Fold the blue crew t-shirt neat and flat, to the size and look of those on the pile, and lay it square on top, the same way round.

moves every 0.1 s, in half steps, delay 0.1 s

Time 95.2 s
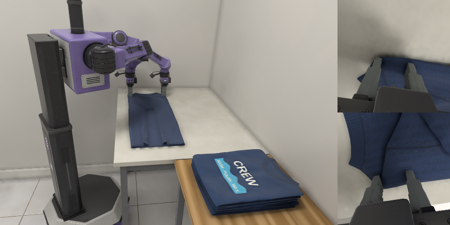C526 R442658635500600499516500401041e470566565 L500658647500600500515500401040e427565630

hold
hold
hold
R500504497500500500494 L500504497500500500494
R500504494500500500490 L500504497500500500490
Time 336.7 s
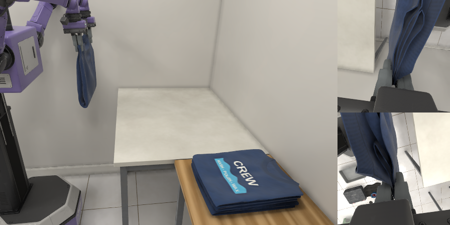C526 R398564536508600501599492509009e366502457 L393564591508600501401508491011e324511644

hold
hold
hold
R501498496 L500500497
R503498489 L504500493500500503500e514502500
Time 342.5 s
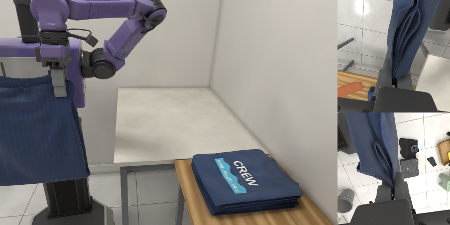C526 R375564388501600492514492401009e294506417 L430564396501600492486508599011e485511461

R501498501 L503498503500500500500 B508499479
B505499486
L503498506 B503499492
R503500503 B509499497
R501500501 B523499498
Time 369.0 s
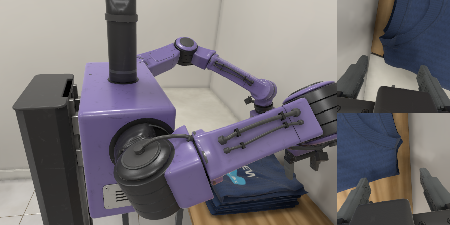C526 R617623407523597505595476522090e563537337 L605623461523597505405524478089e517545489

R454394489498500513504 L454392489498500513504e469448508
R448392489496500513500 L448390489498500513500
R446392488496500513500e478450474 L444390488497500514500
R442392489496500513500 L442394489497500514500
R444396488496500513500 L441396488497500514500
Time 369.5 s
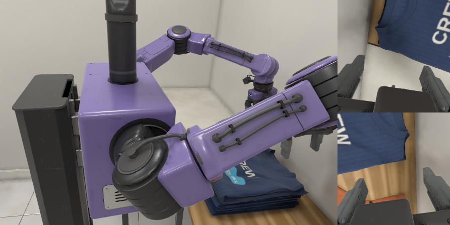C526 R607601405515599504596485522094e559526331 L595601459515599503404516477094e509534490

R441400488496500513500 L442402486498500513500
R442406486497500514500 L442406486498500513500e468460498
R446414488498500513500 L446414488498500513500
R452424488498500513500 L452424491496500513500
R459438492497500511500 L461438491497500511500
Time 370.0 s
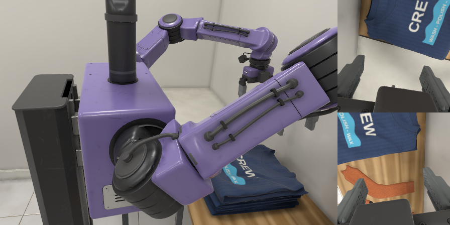C526 R596581402507600502597493523094e553517327 L583581456507600502403507477094e503526490

R469452494497500508500 L468452492498500510500
R477468497497500508500 L476466495500500508500
R486480497 L486478497498500507500
R492488497 L493488498
hold
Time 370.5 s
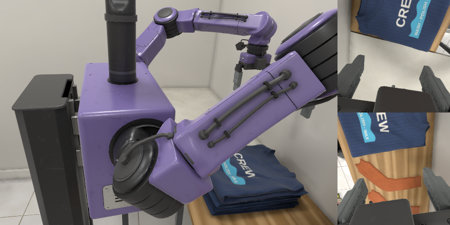C526 R590573401501600500597499523094e550514327 L577572455501600500403501477094e501522489

hold
hold
R494498500 L494498497
R487496498 L487496496
R473492495e496494487 L475492491
R461488491 L462486487
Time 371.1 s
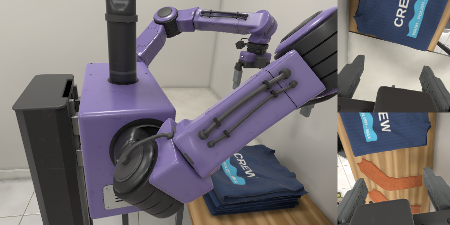C526 R589572401501600500597499523094e550514326 L576572454500600500403500477094e499522489

R444480488 L445480478
R428474486 L431474472e457488516
R413470484 L417470466e449486519
R404468481 L409468466e445486517
R404468481499500501500 L409468466e443484513
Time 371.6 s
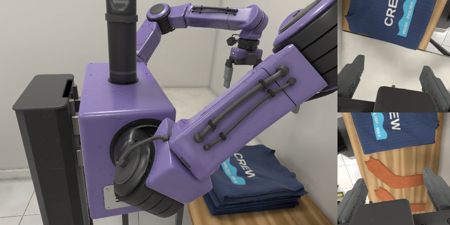C526 R576567398501600501597499523094e544508319 L564567449501600500403501477094e490519492

R410470481 L413470467
R425474483 L427474470
R442480486 L442480478
R459486492 L461486485
R473490495 L473490490
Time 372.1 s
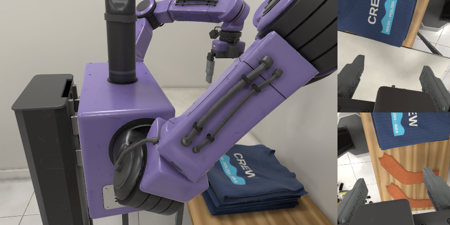C526 R559562395501600500597499523094e537503314 L548562443501600500403501477094e481516494

hold
hold
R499500499
hold
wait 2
R499506501500500500492 L499506504500500500492
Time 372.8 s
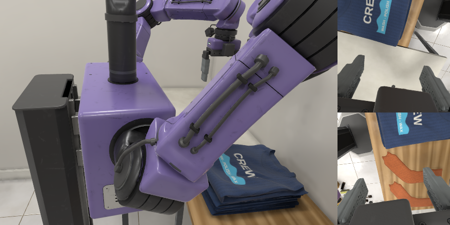C526 R557561394500600500597500523094e536503313 L545561442500600500403500477094e480516494

R499516501500500500484 L497516508500500500484
R499534501 L496534513
R499552501500500500491e518514499 L496552513500502500491
R497574503e525518500 L496574513
R497592503500502500492e531522503 L497592514500502500492
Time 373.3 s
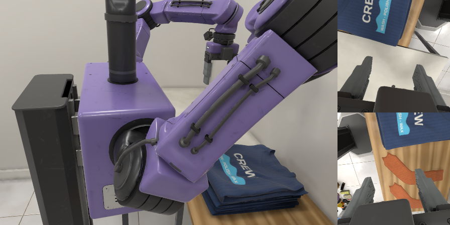C526 R556567395500600500597500523069e538504313 L545567444500600500403500478069e479519497

R497608500 L497608514
R497618500500502500492 L495618515500500500492e512554533
R496626501 L494626514e514556531
R497630503501500501491 L496630513500500500491e516556529
R497632503 L496632513e518556524
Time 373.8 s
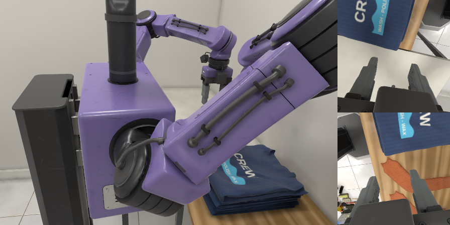C526 R556590395500600499598500522044e545510317 L544590447500600500402500478044e482530503

R499630501500500500492 L496630513500502500492
R497628500501500499500 L496626513
R496622501 L494622514
R494612500e532540544 L494614514
R496602501e530540543 L496602513
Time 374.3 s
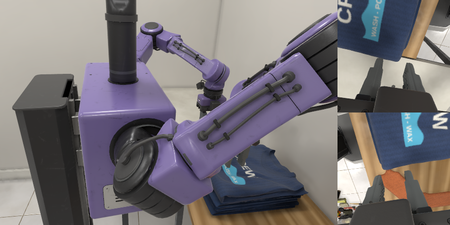C526 R555617395500600500598500522036e553517326 L543617450499600500402500479036e486540506

R497588500e525538537 L498588510
R499578501e521534536 L500576506
R500564500500502500500 L499564501
R500552500 L499552499
R500542500 L499544499e513522502
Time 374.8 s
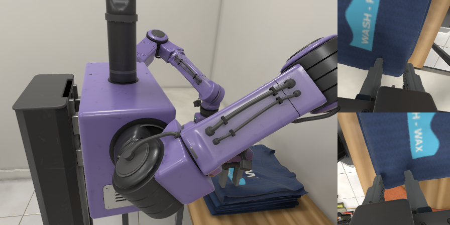C526 R555634396500600500598500521036e557524333 L543634451500600500402500479036e490546507

R500536500 L500536500
R500532500 L500530500
R500526500 L500526500
R500522500 L500522500
R500518497 L500518500
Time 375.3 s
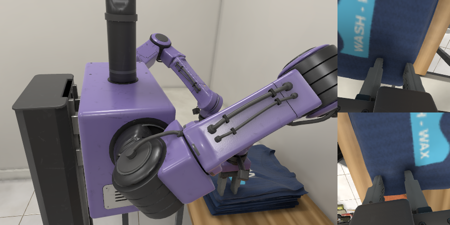C526 R555641396500600500598500521036e558527337 L543641451500600500402500479036e493549507

R500514497 L500514500
R499510499
R500510500
L503508500
hold
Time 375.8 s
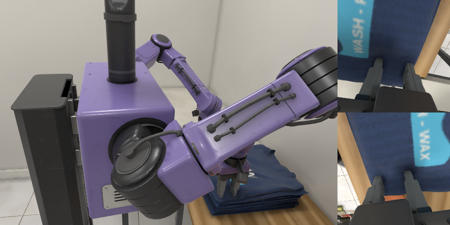C526 R555643396500600500598500521035e558528337 L543643451500600500402500479036e493549506

hold
L501508501
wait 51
R500502500 L501502501
R500496500 L501496501
R501488499 L501488501
R501478499 L500478500
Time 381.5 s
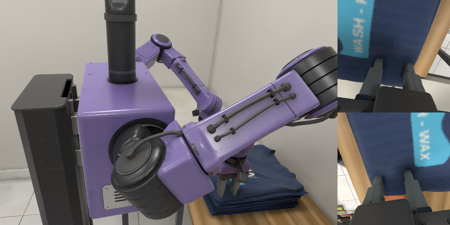C526 R555642396500600500598500521036e558527337 L543642451500600500402500479036e493549507

R500464500 L500464500
R499448499500500500510e491478473 L499448499500500500510
R500430500e487470463 L501430496
R501416499500498500518e482466456 L502416490500500500511
R503400497e477460453 L503400486
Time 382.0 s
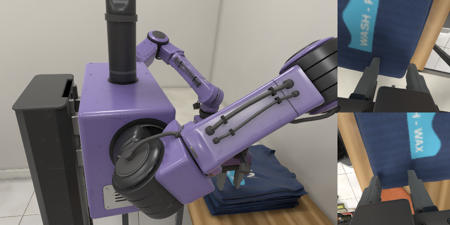C526 R555631396500600500598500521055e556522331 L543631451500600500402500479056e489544507

R503390497500498500510e473456449 L503390486500500500509
R501380499e467456448 L503380486
R501374499500500500509e466458450 L503374486500500500510
R501370499e463462453 L503370486
R503368497500500500510 L505368485500498500510
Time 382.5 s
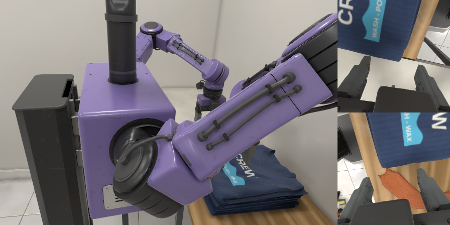C526 R556606395500600500598499522074e549513320 L544606448501600500402501478075e484535505

R503368497 L505368485e485450478
R503368497499498501510 L505368485501498501509e488448476
R501372499 L503372486
R503378500 L504378487
R503386500 L504388487
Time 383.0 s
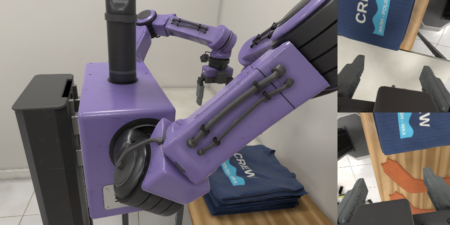C526 R556579395500600500597500522094e541506314 L544579445500600500403501477094e481524500

R503398500e473482492 L503398486
R501416499 L505418485
R503438497 L503436486
R503460497 L504460490
R503478500 L501478496
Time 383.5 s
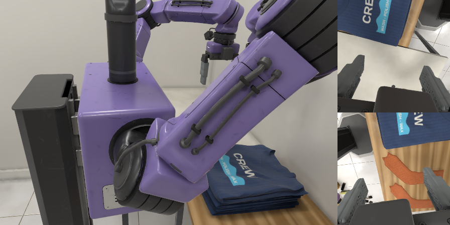C526 R557562394500600500597500522094e536503313 L545562442500600500403500477094e480516494

L501492499
hold
R500500500
L500500500
hold
hold
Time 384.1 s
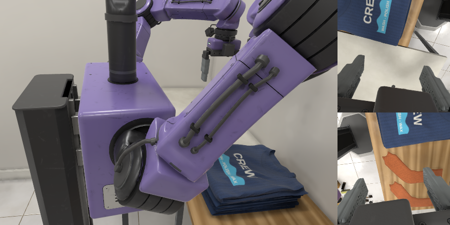C526 R557561394500600500597500522094e536503313 L545561442500600500403500477094e480515493

hold
hold
hold
hold
hold
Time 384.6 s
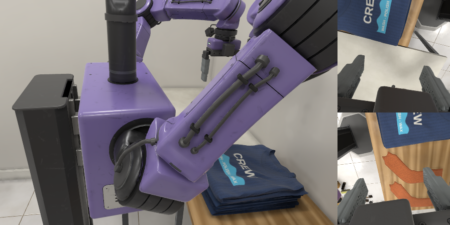C526 R557561394500600500597500522094e536503313 L545561442500600500403500477094e480515493

hold
hold
hold
hold
hold
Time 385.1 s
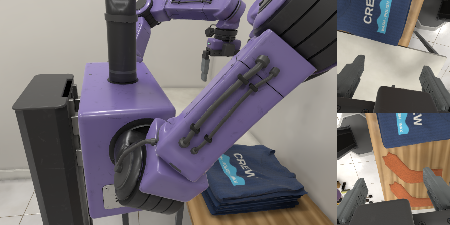C526 R557561394500600500597500522094e536503313 L545561442500600500403500477094e480515493

done
